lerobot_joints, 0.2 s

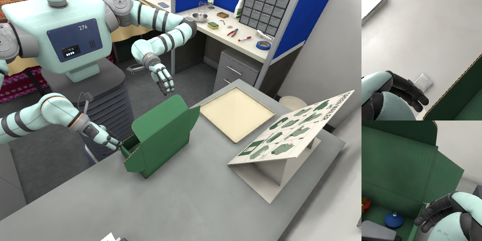R joints 42 52 -35 122 64 -79 100, 493 -114 949, 3 52 -86, 100 -6 0, 32, tips 13 17 104, 18 61 105, 3 62 105. L joints 70 56 -65 131 20 -90 114, 535 85 1081, 75 -15 -65, -63 13 -76, 32, tips 13 -17 104, 17 -62 105, 4 -62 105. Torso joints 247. Base. Camera 900 -232 1484, -45 48 -75, 71 71 3
{"right_j1.pos": 42.0, "right_j2.pos": 52.0, "right_j3.pos": -35.2, "right_j4.pos": 122.1, "right_j5.pos": 64.4, "right_j6.pos": -78.8, "right_j7.pos": 100.3, "right_grip.pos": 40, "right_thumb_x.pos": 12.7, "right_thumb_y.pos": 16.9, "right_thumb_z.pos": 104.3, "right_index_x.pos": 17.9, "right_index_y.pos": 61.1, "right_index_z.pos": 105.2, "right_middle_x.pos": 3.2, "right_middle_y.pos": 61.9, "right_middle_z.pos": 105.2, "left_j1.pos": 69.5, "left_j2.pos": 56.4, "left_j3.pos": -65.0, "left_j4.pos": 131.0, "left_j5.pos": 19.6, "left_j6.pos": -90.4, "left_j7.pos": 114.1, "left_grip.pos": 40, "left_thumb_x.pos": 12.8, "left_thumb_y.pos": -17.2, "left_thumb_z.pos": 104.3, "left_index_x.pos": 17.5, "left_index_y.pos": -61.7, "left_index_z.pos": 105.0, "left_middle_x.pos": 3.7, "left_middle_y.pos": -61.9, "left_middle_z.pos": 105.4, "t1.pos": 246.8, "forward.pos": 0.0, "left.pos": 0.0, "turn_left.pos": 0.0}

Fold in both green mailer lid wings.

{"right_j1.pos": 40.4, "right_j2.pos": 58.1, "right_j3.pos": -29.8, "right_j4.pos": 117.7, "right_j5.pos": 73.0, "right_j6.pos": -69.4, "right_j7.pos": 89.0, "right_grip.pos": 40, "right_thumb_x.pos": 12.8, "right_thumb_y.pos": 16.7, "right_thumb_z.pos": 104.3, "right_index_x.pos": 18.3, "right_index_y.pos": 61.1, "right_index_z.pos": 105.0, "right_middle_x.pos": 3.2, "right_middle_y.pos": 61.9, "right_middle_z.pos": 105.1, "left_j1.pos": 69.2, "left_j2.pos": 69.3, "left_j3.pos": -64.4, "left_j4.pos": 132.8, "left_j5.pos": 25.3, "left_j6.pos": -74.6, "left_j7.pos": 112.5, "left_grip.pos": 40, "left_thumb_x.pos": 12.9, "left_thumb_y.pos": -17.4, "left_thumb_z.pos": 104.1, "left_index_x.pos": 17.5, "left_index_y.pos": -62.3, "left_index_z.pos": 105.0, "left_middle_x.pos": 3.7, "left_middle_y.pos": -61.8, "left_middle_z.pos": 105.4, "t1.pos": 246.2, "forward.pos": 0.0, "left.pos": 0.0, "turn_left.pos": 0.0}
